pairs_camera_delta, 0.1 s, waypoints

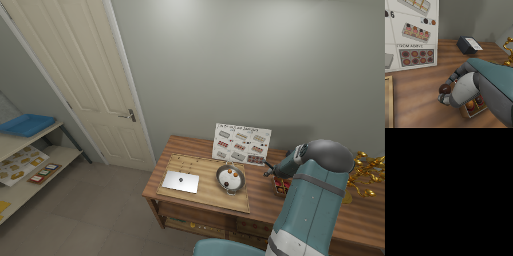R 505 309 867, -23 62 75, 86 -24 46, 15, tips 15 25 124, 15 66 125, 6 44 70. Base. Camera 890, 0 -78 -63

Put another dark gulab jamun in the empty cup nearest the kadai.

position x=+91 y=+24 z=-7 rotation rx=+0.0 ry=+6.1 rz=+4.2 grip=-15 thumb thumb_x=+1 thumb_y=+1 thumb_z=+0 index index_x=+0 index_y=-3 index_z=-1 middle middle_x=+0 middle_y=+0 middle_z=+1 | base forward=+0 left=+0 turn_left=+0.0
